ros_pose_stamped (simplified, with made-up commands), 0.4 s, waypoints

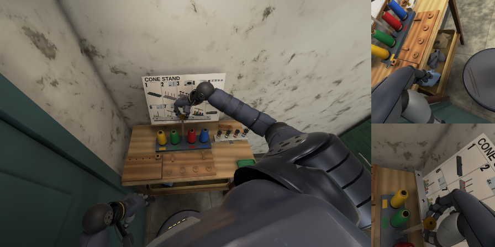R 526 -282 277, -1 0 -100, 92 40 -1, 24, tips 15 24 125, 24 63 126, 6 63 126, -10 40 66, -21 39 60. L 267 97 141, -13 25 -96, -34 90 28, 96, tips 15 12 123, 21 -106 124, 4 -106 125, -13 -107 122, -28 -104 102. Base. Head -33 52. Camera 113 -41 824, 52 -33 -79, -54 -84 0
right_pose: {position: {x: 0.5255, y: -0.2824, z: 0.2772}, orientation: {x: -0.548, y: -0.836, z: 0.003, w: 0.003}}
right_gripper: {position: 0.0241}
right_thumb: {thumb_x: 0.0149, thumb_y: 0.0238, thumb_z: 0.1246}
right_index: {index_x: 0.0241, index_y: 0.0630, index_z: 0.1260}
right_middle: {middle_x: 0.0063, middle_y: 0.0629, middle_z: 0.1258}
right_ring: {ring_x: -0.0098, ring_y: 0.0398, ring_z: 0.0657}
right_little: {little_x: -0.0210, little_y: 0.0388, little_z: 0.0598}
left_pose: {position: {x: 0.2673, y: 0.0969, z: 0.1409}, orientation: {x: 0.179, y: -0.974, z: -0.136, w: 0.040}}
left_gripper: {position: 0.0960}
left_thumb: {thumb_x: 0.0150, thumb_y: 0.0120, thumb_z: 0.1231}
left_index: {index_x: 0.0211, index_y: -0.1057, index_z: 0.1242}
left_middle: {middle_x: 0.0040, middle_y: -0.1062, middle_z: 0.1253}
left_ring: {ring_x: -0.0125, ring_y: -0.1069, ring_z: 0.1215}
left_little: {little_x: -0.0281, little_y: -0.1044, little_z: 0.1022}
base: {forward: 0.0000, left: 0.0000, turn_left: 0.000}
head: {pan: -0.569, tilt: 0.909}

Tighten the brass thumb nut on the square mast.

right_pose: {position: {x: 0.5253, y: -0.2827, z: 0.2772}, orientation: {x: -0.643, y: -0.766, z: 0.002, w: 0.003}}
right_gripper: {position: 0.0053}
right_thumb: {thumb_x: 0.0175, thumb_y: 0.0512, thumb_z: 0.1156}
right_index: {index_x: 0.0218, index_y: 0.0494, index_z: 0.1210}
right_middle: {middle_x: 0.0054, middle_y: 0.0507, middle_z: 0.1200}
right_ring: {ring_x: -0.0098, ring_y: 0.0398, ring_z: 0.0627}
right_little: {little_x: -0.0205, little_y: 0.0388, little_z: 0.0567}
left_pose: {position: {x: 0.2674, y: 0.0970, z: 0.1408}, orientation: {x: 0.179, y: -0.974, z: -0.136, w: 0.040}}
head: {pan: -0.566, tilt: 0.910}
